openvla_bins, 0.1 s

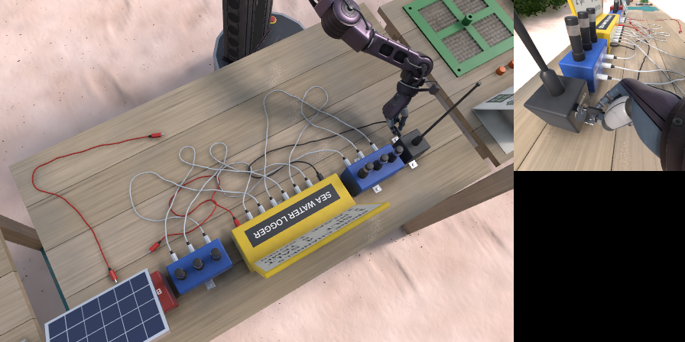R 436 -127 1315, 33 72 61, -90 44 -3, 0, tips 8 34 102, 12 54 106, 6 38 52, -9 36 47, -18 35 43. Base. Camera 1231, 6 -31 -95

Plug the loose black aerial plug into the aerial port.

128 129 128 132 134 126 0 129 127 129 128 128 128 128 128 128 128 128 128 128 128 128 128 128 128
